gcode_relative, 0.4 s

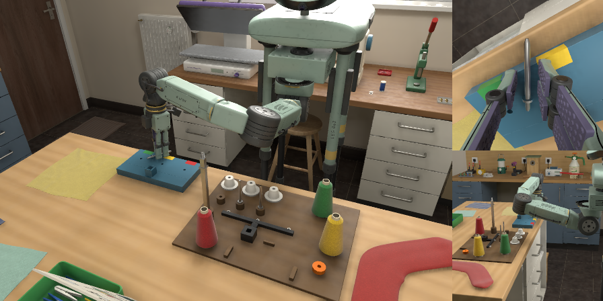R 563 -359 944, 6 -3 -100, 48 87 0, 24. Base. Camera 1388 294 1576, -76 -37 -53, -42 91 -3

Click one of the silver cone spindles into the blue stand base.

G91 G1 X0.0 Y0.0 Z0.0 A0.0 B0.0 C0.0 S0.0
